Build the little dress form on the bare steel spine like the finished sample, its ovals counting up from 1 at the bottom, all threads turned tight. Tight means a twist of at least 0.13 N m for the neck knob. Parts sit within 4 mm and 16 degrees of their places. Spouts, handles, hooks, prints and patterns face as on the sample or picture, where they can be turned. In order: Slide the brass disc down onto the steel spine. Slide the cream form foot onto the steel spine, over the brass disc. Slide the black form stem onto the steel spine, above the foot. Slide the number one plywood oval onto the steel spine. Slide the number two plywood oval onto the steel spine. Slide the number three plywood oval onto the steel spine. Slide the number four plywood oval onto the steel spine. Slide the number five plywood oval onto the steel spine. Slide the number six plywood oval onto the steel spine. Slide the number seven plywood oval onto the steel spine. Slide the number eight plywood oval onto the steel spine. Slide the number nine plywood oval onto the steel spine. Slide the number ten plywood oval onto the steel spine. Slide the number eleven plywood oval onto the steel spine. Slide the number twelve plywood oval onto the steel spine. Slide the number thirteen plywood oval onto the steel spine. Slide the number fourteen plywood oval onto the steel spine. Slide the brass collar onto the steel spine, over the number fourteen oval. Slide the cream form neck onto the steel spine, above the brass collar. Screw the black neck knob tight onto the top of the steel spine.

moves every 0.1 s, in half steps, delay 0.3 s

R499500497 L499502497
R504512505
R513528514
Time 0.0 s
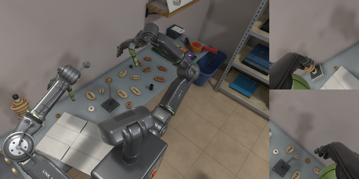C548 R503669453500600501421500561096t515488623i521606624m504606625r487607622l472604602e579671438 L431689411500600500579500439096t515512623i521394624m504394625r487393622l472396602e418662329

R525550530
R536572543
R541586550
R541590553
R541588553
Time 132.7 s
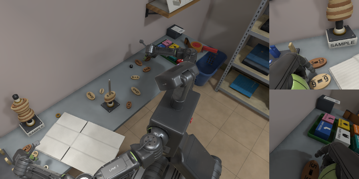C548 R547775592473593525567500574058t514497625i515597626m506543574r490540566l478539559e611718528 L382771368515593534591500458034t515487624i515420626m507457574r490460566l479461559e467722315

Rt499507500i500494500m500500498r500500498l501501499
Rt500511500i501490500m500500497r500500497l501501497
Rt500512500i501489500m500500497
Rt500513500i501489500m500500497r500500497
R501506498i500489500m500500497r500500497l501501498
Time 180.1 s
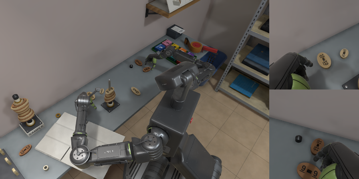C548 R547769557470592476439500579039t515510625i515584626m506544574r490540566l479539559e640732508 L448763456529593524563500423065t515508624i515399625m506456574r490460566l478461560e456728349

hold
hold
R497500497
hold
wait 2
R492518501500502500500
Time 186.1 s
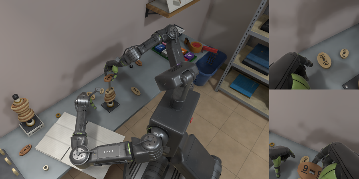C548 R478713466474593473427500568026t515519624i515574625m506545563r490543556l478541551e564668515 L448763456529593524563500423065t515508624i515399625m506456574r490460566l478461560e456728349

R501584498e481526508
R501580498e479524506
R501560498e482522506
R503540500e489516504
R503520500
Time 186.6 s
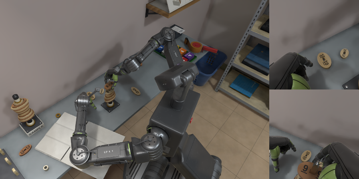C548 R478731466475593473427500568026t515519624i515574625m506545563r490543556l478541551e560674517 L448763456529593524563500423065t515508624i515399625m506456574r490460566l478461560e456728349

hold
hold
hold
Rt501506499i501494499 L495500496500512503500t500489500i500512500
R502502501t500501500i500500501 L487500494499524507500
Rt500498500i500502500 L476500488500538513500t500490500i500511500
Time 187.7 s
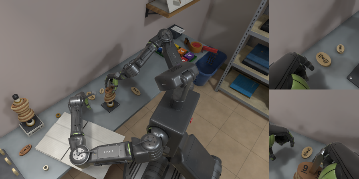C548 R478739466474593473427500568029t515517624i515576626m506545563r490543556l478541551e558678518 L443763453527595515539504408048t515497625i515411626m506456574r490460566l478461560e456728350

R535518593500538500500m500500505r500500502e553518520 L470500483499558520500i500498500
R520530596500552500500r500500502l501499504e526518513 L468500482499558520500t500501500
R513538595501558498500l500500502e505518509 L467500484499556520500
R512536597503558500500m500500501r500500502e498516506 L470500483501554518500
R512536597503558500500r500500502l500500501e495516506 L476500485500544516500
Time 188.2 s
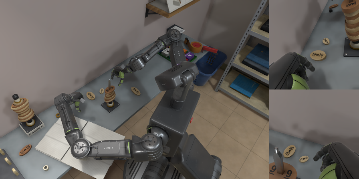C548 R488739487469593478444500583041t515508624i515585625m506543573r490541561l479540557e574683526 L432763448513599503479505402043t515493625i515414626m506457574r490460566l479461560e456727362

R512538597500558500500r500500502e489516504 L485500490501532511500
R510538596500558500500r500500502e486518504 L492500494499518507500
R510536596503558500500r500500502e482534509
R511536594503558500500
R510536596500558500500
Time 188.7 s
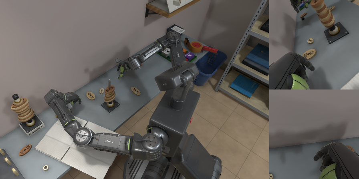C548 R490748512463593495490501600041t515508624i515586625m506543574r490540564l479539559e574687527 L425763445501600501444501417044t515493625i515413626m506456574r490460566l479461560e457723371

R509538594500556500500
R508536592503554500500
R509528572503544500500
R507518549500530500500e478506495
R504508524500516500500
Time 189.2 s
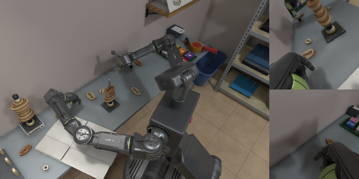C548 R493758540466593515544501590041t515508624i515586625m506543574r490540566l479539560e568695528 L425763445500600500441500419044t515493625i515413626m506456574r490460566l479461560e457722372

hold
hold
hold
hold
B500500495
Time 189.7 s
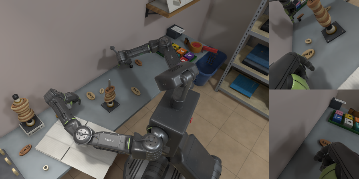C548 R494762552471593524565501576041t515508624i515586625m506543574r490540566l479539560e563697528 L425763445500600500442500419044t515493625i515413626m506456574r490460566l479461560e457722372

B499500482
B499500464
B498500449
B498500442
B498500442
B499500450
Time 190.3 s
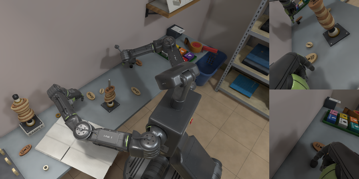C548 R506762557473593526570500571041t515508624i515586625m506543574r490540566l479539560e570697528 L429763455500600500436500423044t515493625i515413626m506456574r490460566l479461560e456722378

B499499463
B499499481
hold
hold
hold
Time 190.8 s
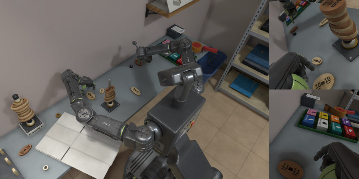C548 R537762565478593530582501557041t515508624i515586625m506543574r490540566l479539560e596697524 L442763480500600500423500437044t515493625i515413626m506456574r490460566l479461560e454722400

hold
hold
hold
R490506507 L501516498
R478514519 L500530500
R464526532 L500536500
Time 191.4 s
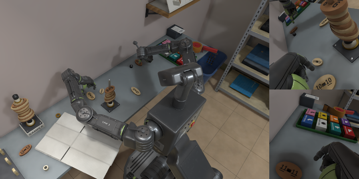C548 R537762565478593530582501557041t515508624i515586625m506543574r490540566l479539560e597697524 L442763479500600500423500437044t515493625i515413626m506456574r490460566l479461560e455722401

R455534541 L500532500
R462528536 L499520497
R474518523502500501500
R489508510 L501500498
hold
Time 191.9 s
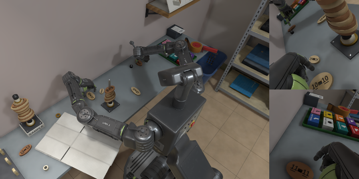C548 R529767572479593530582500557041t515508624i515586625m506543574r490540566l479539560e588701524 L442770480500600500423500437044t515493625i515413626m506456574r490460566l479461560e455726402

R500500500
hold
R501500498 L501504498
L501516507
L502532514
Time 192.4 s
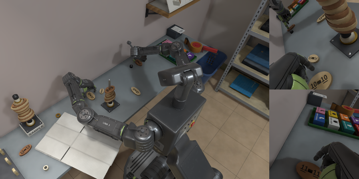C548 R526770576478593531582500557041t515508624i515586625m506543574r490540566l479539560e584703524 L442771480500600500423500437044t515493625i515413626m506456574r490460566l479461560e455726402

L501536512
L500532504502500501500t500495500i500505500
L502520501t500489500i500511500
L500510500t500489500i500511500
L500502500t500499500i500501500l500500499
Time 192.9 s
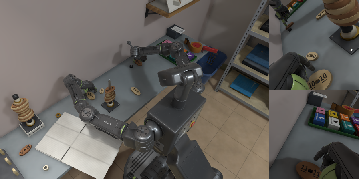C548 R526770576478593531582500557041t515508624i515586625m506543574r490540566l479539560e584703524 L442777482500600500423500437044t515493625i515413626m506456574r490460566l479461560e458728405

Lt500494499i500505499m500500499r500500499l500500498
Lt500490499i501509499m500500497r500500497l501500497
Lt500488498i501512498
Lt501488499i501512499m500500497r500500497l501499497
Lm500500497r500500497
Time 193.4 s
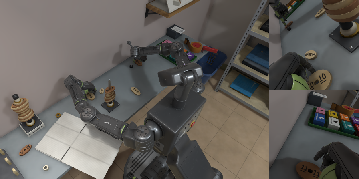C548 R526770576478593531582500557041t515508624i515586625m506543574r490540566l479539560e584703524 L442779483500600500423500437031t515485624i515422625m506456574r490460566l478461559e458729406

L501498498m500500497l500500498
L502482496t501488498m500500497r500500497l500500498
L503458497500498500500
L506434496500482500500i501512498m500500497r500499497l500499498
L508422493500464500500e467476446
L509418489500454500500m500500497r500499498l500499498e467472437
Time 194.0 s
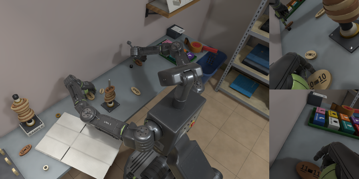C548 R526770576478593531582500557041t515508624i515586625m506543574r490540566l479539560e584703524 L442777482500600500423500437029t515484624i515424626m506456568r490460561l479460555e458728405

L515420487501448498500e471472437
L519422487501446498500m500499498r500499498l500499498e477466439
L520422485501446498500e483464451
L523422484501446498500e488462459
Re496494498 L525424483501444498500m500499499r499498499
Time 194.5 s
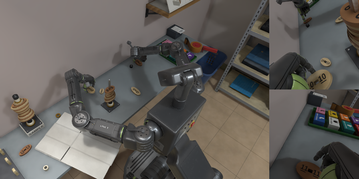C548 R526770576478593531582500557041t515508624i515586625m506543574r490540566l479539560e584703524 L444757481499600500448500415029t515484624i515424626m506456564r490459558l478459552e450722391

L526428481499444497500
L527426479501446498500
L530430476498446499500
L535430476498446499500
L538434473500446500500
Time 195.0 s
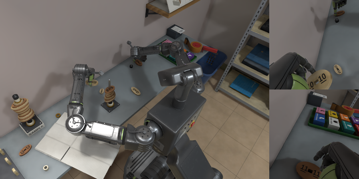C548 R526769576478593531582500557041t515508624i515586625m506543574r490540566l479539560e583702524 L450735476500600501497501400030t515484624i515424626m506455563r490457556l478458551e447710380

L543440469500446500500
L547446464499446497500
L549454463499448497500
L543468469498458499500
L531480479500472500500e513468510
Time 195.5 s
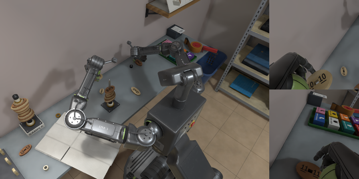C548 R526770576478593531582500557041t515508624i515586625m506543574r490540566l479539560e583702524 L459717469499600500546501411030t515484624i515424626m506455563r490457556l478458551e449697379

L516492488500486500500e507482503
L505498494498496499500e504492502
L501500498
hold
L504502500
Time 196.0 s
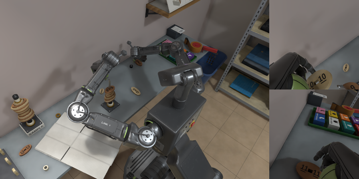C548 R526770576478593531582500557041t515508624i515586625m506543574r490540566l479539560e583703523 L468709463499600500573501431030t515484624i515424626m506455563r490457556l478458551e452687382

L520504505
L537506510
L545510512
L543514511501498498500
L526510505
